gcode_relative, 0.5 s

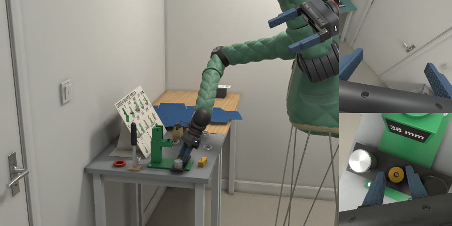R 628 -37 39, 39 23 -89, 52 -85 1, 36. L 219 762 704, 88 24 -40, 41 -82 41, 110. Base. Camera 236 1937 842, 21 -94 -28, -98 -22 -1

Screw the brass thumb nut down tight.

T1 G91 G1 X2.2 Y-2.2 Z0.1 A0.0 B0.0 C39.1 S0.4
T2 G91 G1 X0.4 Y-0.2 Z0.0
